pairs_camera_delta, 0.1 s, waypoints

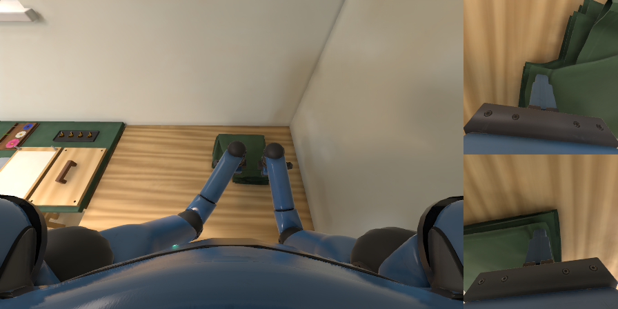R 167 95 834, 1 47 88, -3 88 -47, 0. L 21 89 837, 0 48 88, 3 -88 48, 0. Base. Head 0 57. Camera 1641, 0 -54 -84

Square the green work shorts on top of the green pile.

R: position x=+0 y=+5 z=-3 rotation rx=-0.5 ry=+0.0 rz=+0.0 | L: position x=+0 y=+5 z=-3 rotation rx=-0.1 ry=+0.0 rz=+0.0 | base forward=+0 left=-1 turn_left=+0.0 | head pan=+0.7 tilt=-0.2
